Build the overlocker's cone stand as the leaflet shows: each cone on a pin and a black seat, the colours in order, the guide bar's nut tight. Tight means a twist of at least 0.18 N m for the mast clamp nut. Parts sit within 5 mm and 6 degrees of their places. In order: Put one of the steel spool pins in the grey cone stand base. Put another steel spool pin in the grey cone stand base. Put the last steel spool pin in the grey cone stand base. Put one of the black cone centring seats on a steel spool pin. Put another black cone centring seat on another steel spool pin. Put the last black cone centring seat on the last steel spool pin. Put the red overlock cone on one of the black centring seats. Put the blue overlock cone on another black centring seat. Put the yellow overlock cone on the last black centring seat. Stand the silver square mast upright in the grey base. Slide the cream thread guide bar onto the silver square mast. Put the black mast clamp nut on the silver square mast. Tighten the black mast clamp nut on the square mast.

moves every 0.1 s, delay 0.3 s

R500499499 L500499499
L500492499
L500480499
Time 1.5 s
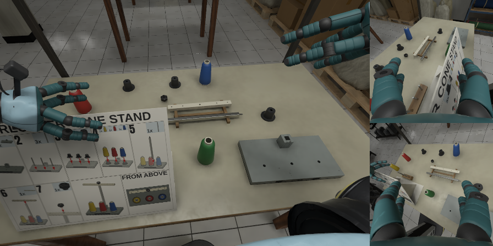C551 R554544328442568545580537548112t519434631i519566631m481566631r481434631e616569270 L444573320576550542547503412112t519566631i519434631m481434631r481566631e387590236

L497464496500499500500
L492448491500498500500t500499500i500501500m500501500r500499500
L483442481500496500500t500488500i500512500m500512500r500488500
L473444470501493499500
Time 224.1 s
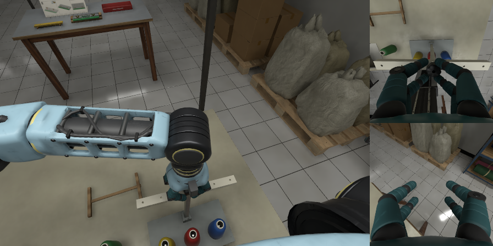C551 R630597314540566564585500447055t519464631i519536631m481536631r481464631e576610229 L499611289500600500597500525017t519517631i519484631m481484630r481516631e423550282

L500500498500478500500t500494498i500508497m500507497r500491497
L499500498500455500500t500497500i500501500m500501500r500497500
L499499498500437500500t500497499i500506498m500505498r500495498e500499500
L499499498500429500500t500502501i500498501m500497501r500502501
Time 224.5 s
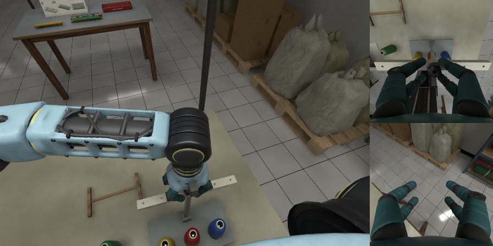C551 R630597314540566564585500447055t519464631i519536631m481536631r481464631e576610229 L499611289500600500595500530019t519519631i519484631m481484630r481519631e423550282

L499499499500426500500t500500501i500497501r500501501
L499500499500425500500
L500500499500424500500e500497500
L500500499500424500500
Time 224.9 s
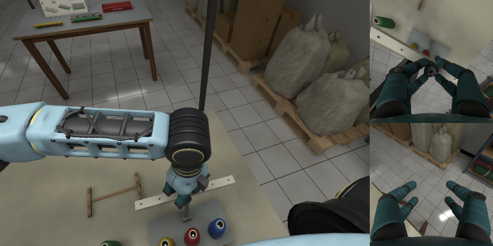C551 R630597314540566564585500447055t519464631i519536631m481536631r481464631e576610229 L499611289500600500553500585016t519518631i519485630m481484630r481516630e423550282

L500499498500424500500
L499499498500424500500
L499499498500424500500
L499500499500424500500
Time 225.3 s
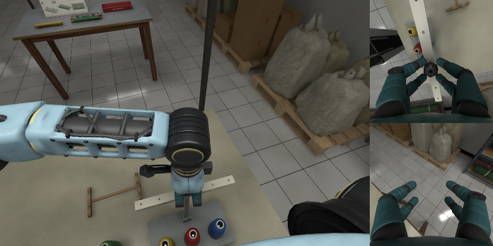C551 R630597314540566564585500447055t519464631i519536631m481536631r481464631e576610229 L499611289500600500464500593018t519517632i519483631m481483631r481517631e423549282

L499500499500425500500e500497500
L499500499500425500500
L499499498500424500500
L500499498500424500500
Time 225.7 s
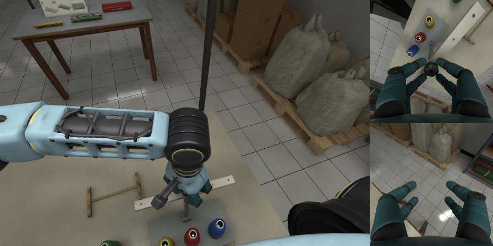C551 R630597314540566564585500447055t519464631i519536631m481536631r481464631e576610229 L499611289500600500411500546018t519517632i519483631m481483631r481517631e423550282

L500499498500424500500
L499500499500424500500e500498500
L499500499500424500500
L499500499500425500500
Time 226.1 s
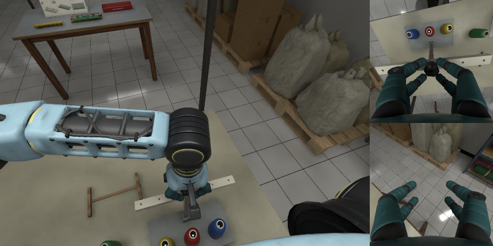C551 R630597314540566564585500447055t519464631i519536631m481536631r481464631e576610229 L499611289500600500406500467018t519517632i519483631m481483631r481517631e423549282

L500499498500425500500
L500499498501425500500
L499499498501424500500e500498500
L499500498501424500500
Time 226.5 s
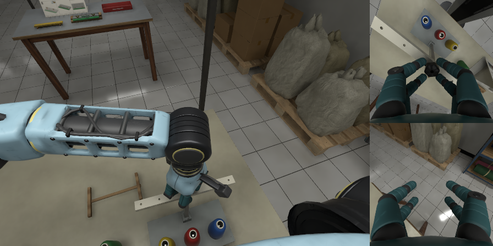C551 R630597314540566564585500447055t519464631i519536631m481536631r481464631e576610229 L499611289500600500460499408018t519517632i519483631m481483631r481517631e423549282

L499500499500424500500
L499500499500424499500e501499500
L499499499500424500500
L499499498501428500500
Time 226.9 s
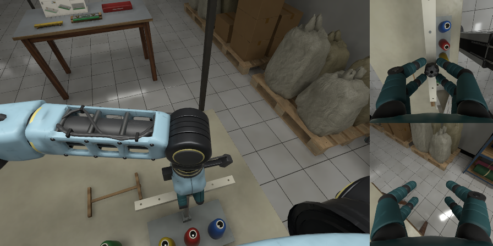C551 R630597314540566564585500447055t519464631i519536631m481536631r481464631e576610229 L499611289500600500549500413018t519517632i519483631m481483631r481517631e423549282

L499500498501447500500
hold
L500500498500487500500
Lt500494500i500505500m500504501r500495500
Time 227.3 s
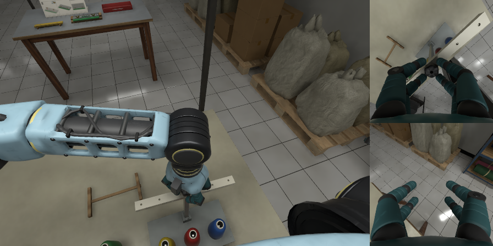C551 R630597314540566564585500447055t519464631i519536631m481536631r481464631e576610229 L499611289500600500593500462018t519517632i519483631m481483631r481517631e423549282

hold
Lt500494499i500505500m500504500r500495500
L499499499t500494500i500505500m500506500r500494500
Lt500494500i500505500m500506500r500494500
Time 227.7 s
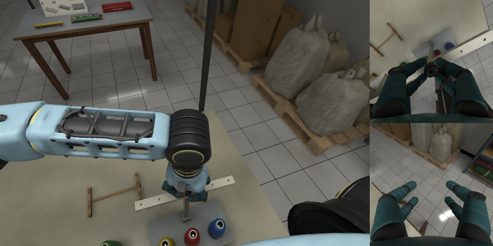C551 R630597314540566564585500447055t519464631i519536631m481536631r481464631e576610229 L499611289500600500596500473011t519513632i519486631m481485631r481514631e423549282

Lt500495500i500506500r500499500
Lt500499499i500506499m500500499r500500499
Lt500498499i500503499m500504499r500496499
Lt500494497i500506497m500510496r500488496
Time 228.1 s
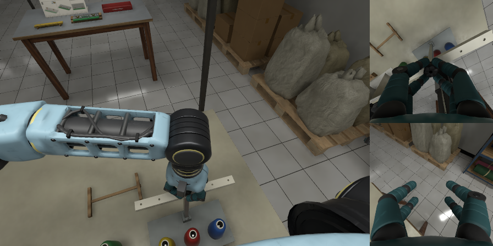C551 R630597314540566564585500447055t519464631i519536631m481536631r481464631e576610229 L499611289500600500596500473001t519507632i519490632m481489632r481511632e423549282

Lt500490496i500512494m500516494r500483493
L499500498500504500500t500488494i500515492m500518491r500481491
L499499498500523500500i500516492
L499499498500545500500e501498500
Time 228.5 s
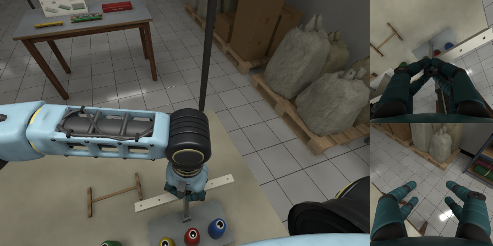C551 R630597314540566564585500447055t519464631i519536631m481536631r481464631e576610229 L499611289500600500596500473000t519506631i519492631m481491631r481507631e423549282

L500499499500563500500m500514493
L500499499500572500500
L500499499500575500500
L499499498500576499500e501501500
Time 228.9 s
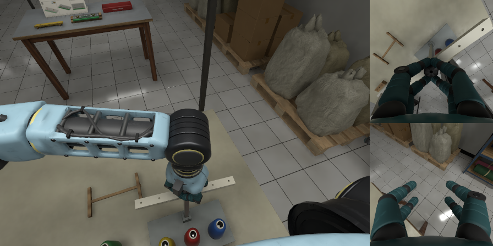C551 R630597314540566564585500447055t519464631i519536631m481536631r481464631e576610229 L499611289500600500580500440000t520504630i519493631m481495630r481505630e423549282

L499499498500576499500
L499499498500576500500
L499499498500575500500
L499499498500576500500e501498500
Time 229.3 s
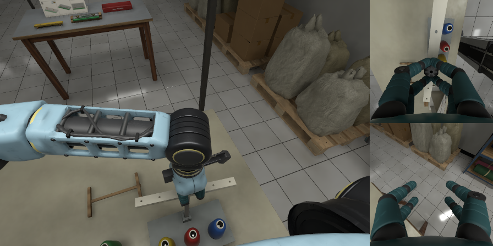C551 R630597314540566564585500447055t519464631i519536631m481536631r481464631e576610229 L499611289500600500512500401000t520503630i519493630m481495630r481505630e423549282

L500499499500576500500
L499499499500576500500
L500499499500576500500
L499499499500576500500
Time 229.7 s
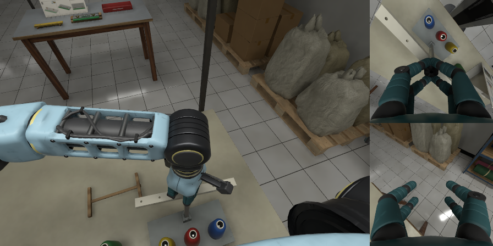C551 R630597314540566564585500447055t519464631i519536631m481536631r481464631e576610229 L499611289500600500435500424000t520503630i519493630m481495629r481505630e423549282

L499499499500576500500
L499499498500576500500e500497500
L499499498500576500500
L500499498500576500500
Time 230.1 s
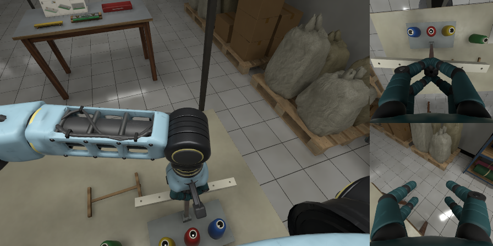C551 R630597314540566564585500447055t519464631i519536631m481536631r481464631e576610229 L499611289500600500400500506000t520503630i519493630m481495629r481505630e423550282

L500499498500576500500
L500499499501575500500
L499499499501575500500
L499499498501576500500e500498500
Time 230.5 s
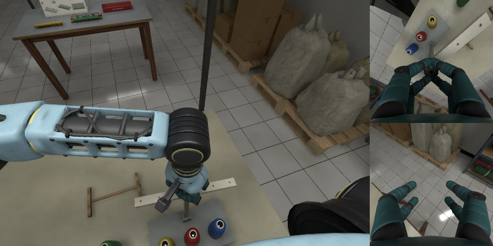C551 R630597314540566564585500447055t519464631i519536631m481536631r481464631e576610229 L499611289500600499429501570000t520503630i519493630m481495629r481505630e423549282

L499499498500576500500
L499499498500576500500
L499499499500576500500
L499499499500576500500
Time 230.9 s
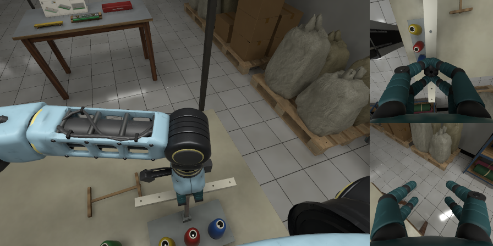C551 R630597314540566564585500447055t519464631i519536631m481536631r481464631e576610229 L499611289500600500513500599000t520503630i519493630m481495629r481505630e423550282

L499499499501576500500e500498500
L499499498501572500500
L499499498500553500500
L499499498500531500500
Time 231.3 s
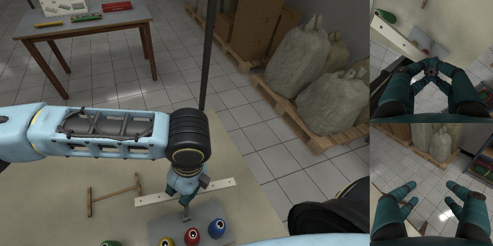C551 R630597314540566564585500447055t519464631i519536631m481536631r481464631e576610229 L499611289500600500575500566000t520503630i519493630m481495629r481505630e423550282

hold
hold
hold
hold
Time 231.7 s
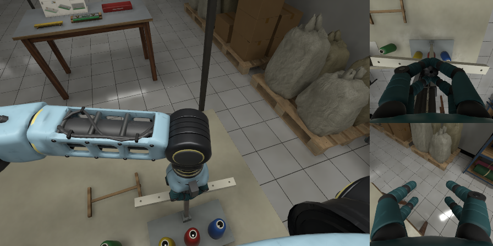C551 R630597314540566564585500447055t519464631i519536631m481536631r481464631e576610229 L499611289500600500597500525000t520503630i519493630m481495629r481505630e423550282

Li500514493m500512494
Lt499497498i500509495m500506496r500493496
Lt499507501i500498499m500496500r500504500
Lt499513501i500491500m500489501r500511501
Lt499513501i500489501m500488502r500512501
Lt499511501i500489501m500488502r500512501
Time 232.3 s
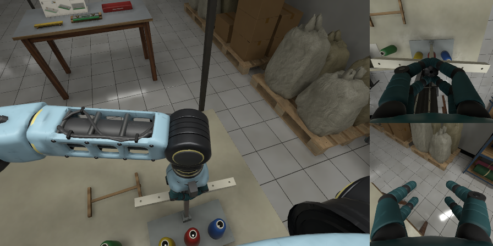C551 R630597314540566564585500447055t519464631i519536631m481536631r481464631e576610229 L499611289500600500597500524000t520504630i519493630m481495629r481505630e423550282

Lt499508501i500495501m500495501r500509501
Li500499500
L500500499500496500500t500501500i500501500m500502500r500501500
L500499499500477500500t500494499i500507498m500508498r500492498
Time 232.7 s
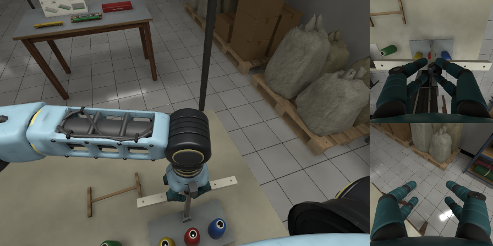C551 R630597314540566564585500447055t519464631i519536631m481536631r481464631e576610229 L499611289500600500597500524019t519518631i519482631m481483631r481517631e423550282

L499499499500455500500t500496500i500501500m500501500r500497500
L499499498500437500500t500496498i500506498m500505498r500494498e500498500
L499500498500429500500t500500501i500498501m500497501r500501501
L499500498500426500500t500501501
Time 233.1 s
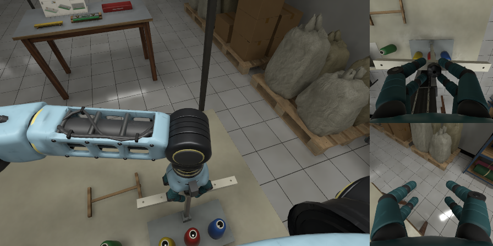C551 R630597314540566564585500447055t519464631i519536631m481536631r481464631e576610229 L499611289500600500594500535017t518518631i519485630m481486631r481517630e423550282

L500500499500425500500t500501501m500496501
L500499499500424500500
L500499499500424500500i500499500e500498500
L499500498500424500500
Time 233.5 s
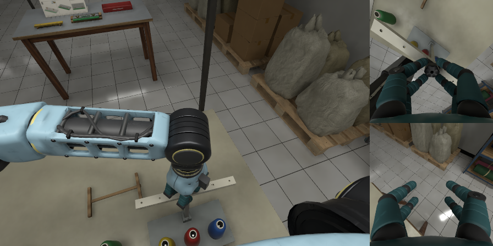C551 R630597314540566564585500447055t519464631i519536631m481536631r481464631e576610229 L499611289500600500544500590016t518517631i519484631m481485631r481517631e423550282

L499500498500424500500
L499500498500424500500
L499499499500424500500e500498500
L499499499500424500500
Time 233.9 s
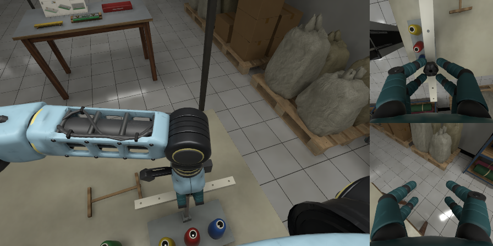C551 R630597314540566564585500447055t519464631i519536631m481536631r481464631e576610229 L499611289500600500464500593017t518517631i519483631m481483631r481517631e423550282

L499499499500424500500
L500500498500425500500
L500500498500425500500e500498500
L499500498500424500500
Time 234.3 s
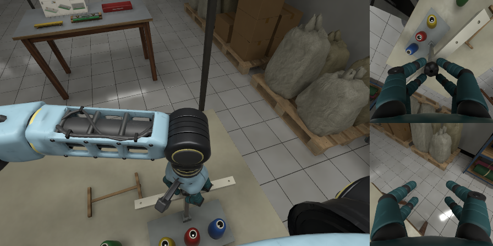C551 R630597314540566564585500447055t519464631i519536631m481536631r481464631e576610229 L499611289500600500407500537017t518517631i519483631m481483631r481517631e423549282

L499499499500424500500
L499499499500424500500
L499499499500424500500
L499500498500424500500
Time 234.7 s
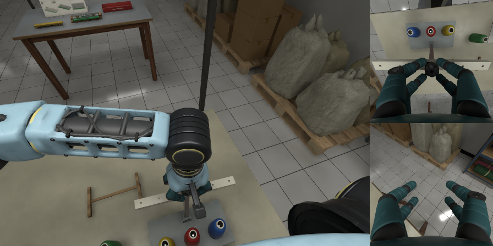C551 R630596314540566564585500447055t519464631i519536631m481536631r481464631e577610229 L499611289500600500410500457017t518517631i519483631m481483631r481517631e423548282

L499500498500424500500e500497500
L499500498501425500500
L499500499501425500500
L500499499501425500500
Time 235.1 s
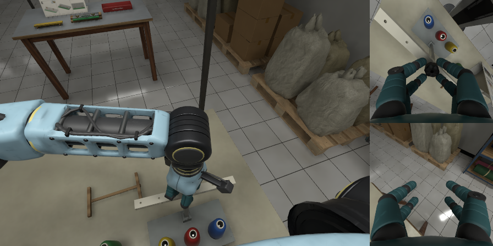C551 R630596314540566564585500447055t519464631i519536631m481536631r481464631e577609229 L499610289500600499470499405017t518517631i519483631m481483631r481517631e423549282

L500499499500424500500
L500499498500424500500e500497500
L499500498500428500500
L499500498501447500500
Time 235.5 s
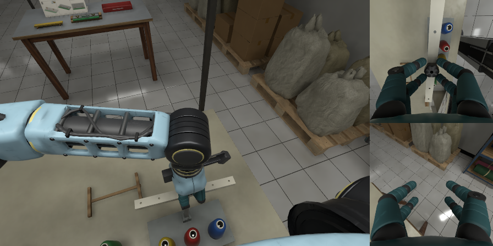C551 R630597314540566564585500447055t519464631i519536631m481536631r481464631e576610229 L499611289500600500549500413017t518517631i519483631m481483631r481517631e423549282

L499500498501469500500
hold
L499499499500496500500t500494500i500505500m500505500r500495500
hold
